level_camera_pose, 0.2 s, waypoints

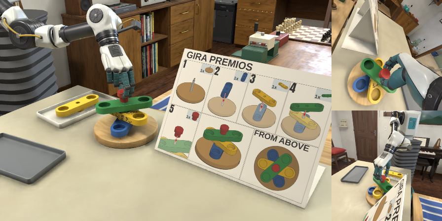R -126 405 948, -1 100 0, 48 0 -88, 29, tips 16 25 124, 24 69 125, 6 70 125, -10 40 60, -21 39 54. Base. Camera 544, 0 44 90, 100 0 0
R468601487499600500548500412029t500500500i500500500m500500500r500500500l500500500 B500500500

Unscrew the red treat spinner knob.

R468601487499600500586500448014t500519495i499490498m500491497r500501497l500501498
